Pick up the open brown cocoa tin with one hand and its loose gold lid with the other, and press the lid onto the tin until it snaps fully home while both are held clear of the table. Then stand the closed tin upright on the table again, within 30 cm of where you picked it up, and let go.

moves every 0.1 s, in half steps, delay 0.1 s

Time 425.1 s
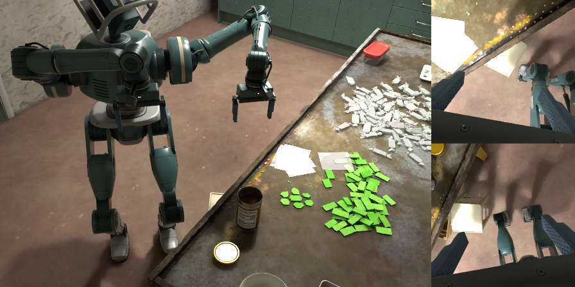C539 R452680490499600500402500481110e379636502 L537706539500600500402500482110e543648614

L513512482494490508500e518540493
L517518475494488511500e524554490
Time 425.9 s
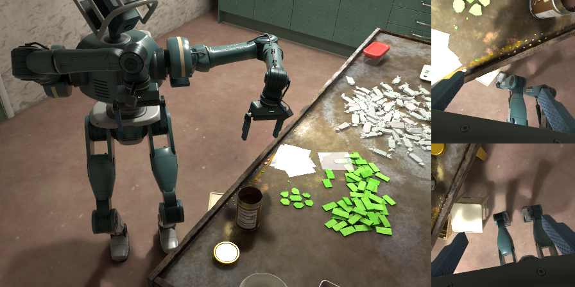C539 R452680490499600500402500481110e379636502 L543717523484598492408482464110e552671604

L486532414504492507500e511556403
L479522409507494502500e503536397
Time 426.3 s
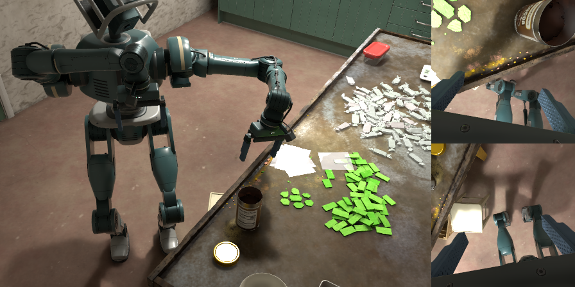C539 R452680490499600500402499481110e379635502 L539723504481598495411480458110e554683584

L470494418504498487500e482496404
L473486426504498485500e477488411
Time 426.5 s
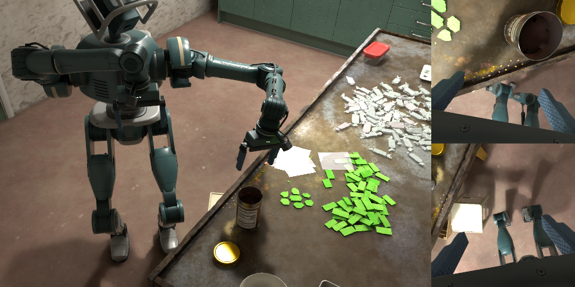C539 R452680490499600500402500481110e379636502 L536722495484599497411484457110e553683572

L474482436504498485500e477478425
L480480447504498485500e477474436
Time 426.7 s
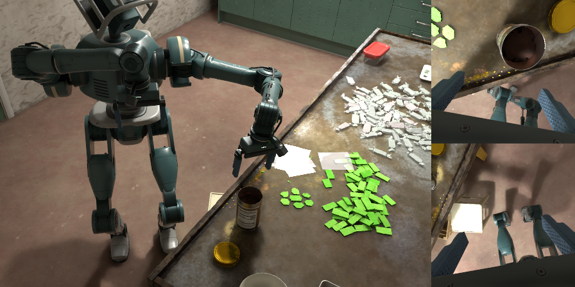C539 R452680490499600500402499481110e379635502 L533721487490599499410490456110e550682563

L485480459502500484500e481478452
L489482472500500489500e484484466
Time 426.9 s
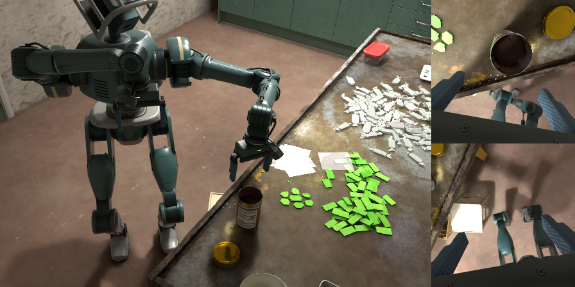C539 R452680490499600500402499481110e379636502 L531718482496600500410496456110e548679556

L493490484e490490481
L499496493
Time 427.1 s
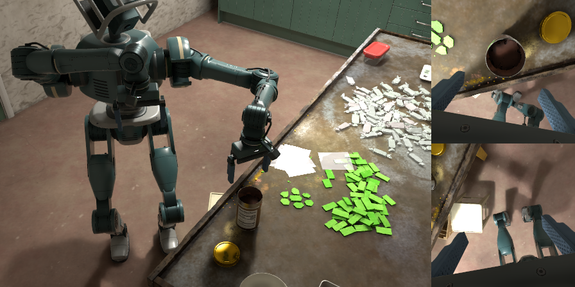C539 R452680490499600500402500481110e379636502 L530717479499600500410500456110e546678552

L500500497499500499500
L500500500
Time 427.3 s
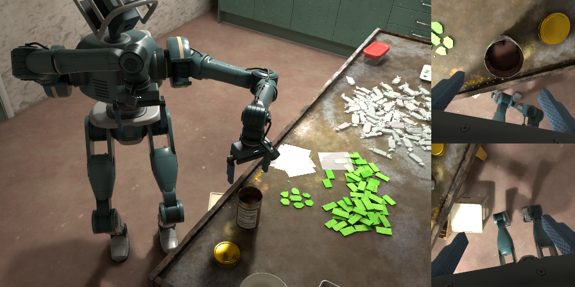C539 R452680490499600500402499481110e379636502 L530716479500600500410500456110e546677551

hold
R500500500501500499500 L501502501500500500488
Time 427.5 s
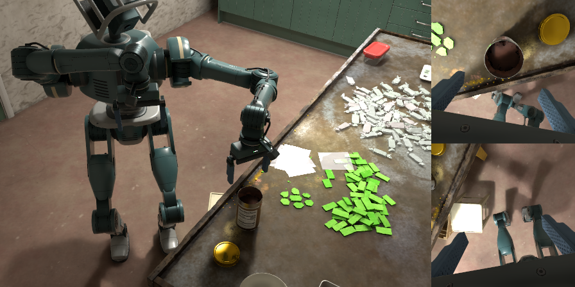C539 R452680490499600500402500481110e379636502 L530716479500600500410500456110e546677551

R501502501509500492500 L503520494
R503504503520500483500 L507542487
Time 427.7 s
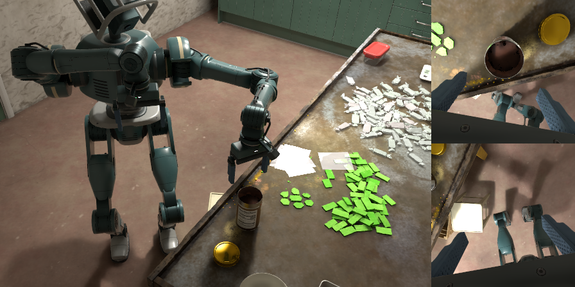C539 R452680490500600501402501481110e378636502 L530717479500600500410500456100e546677551

R506506503527500479500 L510560482501498501500
R507508504530500476500 L513570479
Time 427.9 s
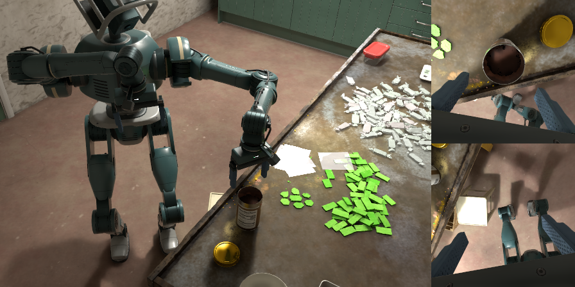C539 R453681490507599510402509482110e376638500 L531722477500600500410500456098e545679550

R506506506530500474500 L509570483
R503506506531500475500 L504566490
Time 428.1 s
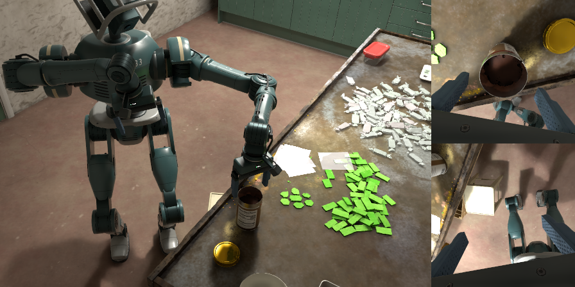C539 R454682491516597521403520483110e373642497 L533730475500600501411500455098e544681549

R504504504531500475500 L501554496
R507504504531500475500 L501544499499500499460
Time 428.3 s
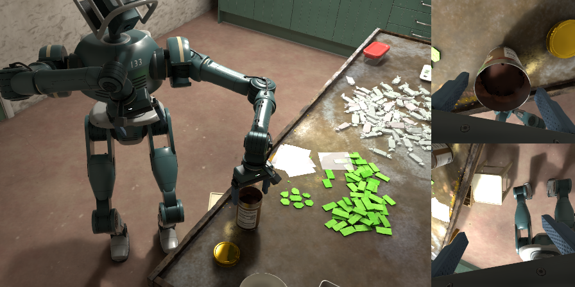C539 R454682492525592532406530486110e370647494 L533737474500600501411500455098e544684548

R504502504530500474500 L500526500500500500460
R504502504530500474500 L500510500500500500460
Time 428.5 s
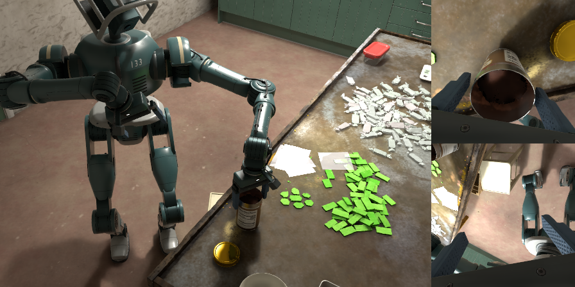C539 R455683492533585542409540490110e367652492 L533741474500600500411500455089e544686549

R504502504531500475500 L500500500500500500460
R504502504531500475500e480548488 L500500500500500500490
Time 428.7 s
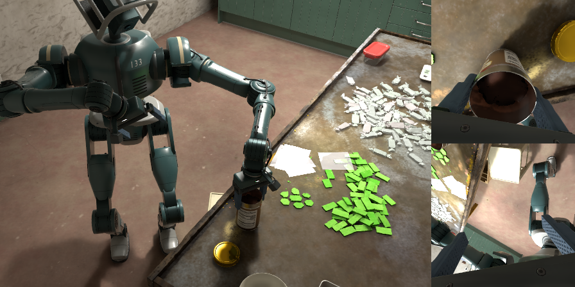C539 R455683492541576550413550495110e364657490 L533741474500600500411500455077e544686549

R503500503531500475500 L500500500499500501490
R503500503527500476500 L499500501499500501490
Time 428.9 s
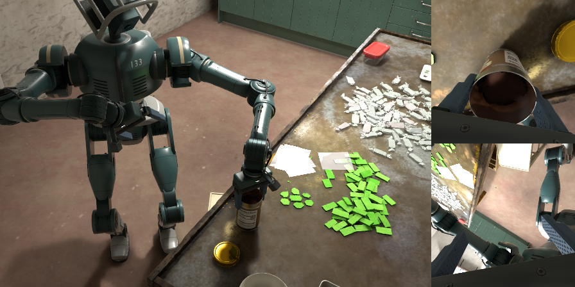C539 R455683493548565559418558502110e362663489 L533741474500600501411500455076e544686548

R503500500519500485500
hold
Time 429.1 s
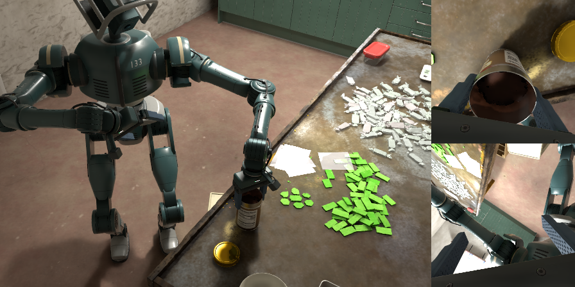C539 R456683493553555564423564508110e360668488 L533741474500600500411500455076e544686549

L500500500
hold
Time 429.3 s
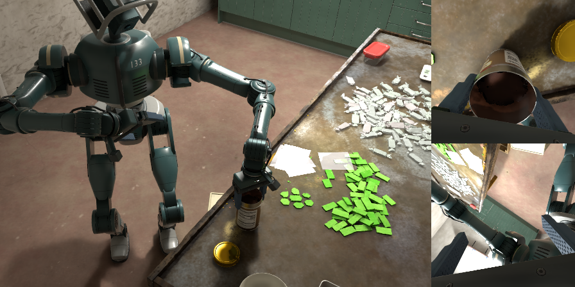C539 R456683493553554565424564509110e360670488 L533741474500600500411500455076e544686549

hold
hold
R501502501511500489500 L500482500
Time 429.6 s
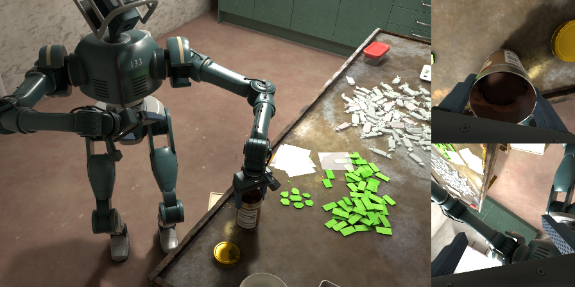C539 R456683493553554565424564509110e360670488 L533741474500600500411500455076e544686549

R503502503526498478500 L500462500
R501502501531498475500 L499442499
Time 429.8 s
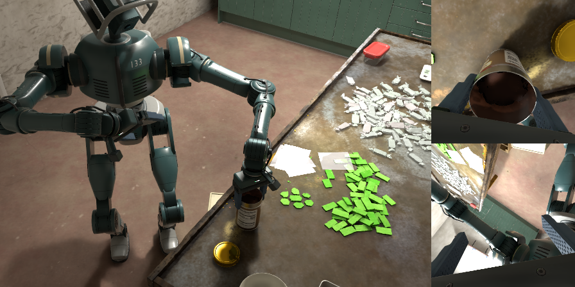C539 R456683493555551567426566510110e359672488 L533740474499600500411500455076e544686549

R501498501531500475500 L496434501e501472499
R503498500531500475500 L489430503500504500500e500470497
